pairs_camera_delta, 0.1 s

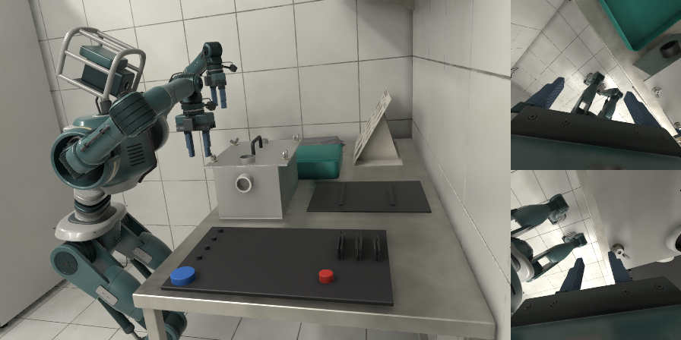R -171 -53 1206, 10 96 27, 93 0 -36, 44. L -144 -264 1567, 10 96 27, 37 22 -90, 110. Base. Camera 464, -10 -96 -27

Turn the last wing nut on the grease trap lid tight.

R: position x=+16 y=-6 z=+16 rotation rx=+0.0 ry=-4.3 rz=-1.3 grip=-1 | L: position x=+0 y=+0 z=+1 | base forward=+0 left=+0 turn_left=+0.0
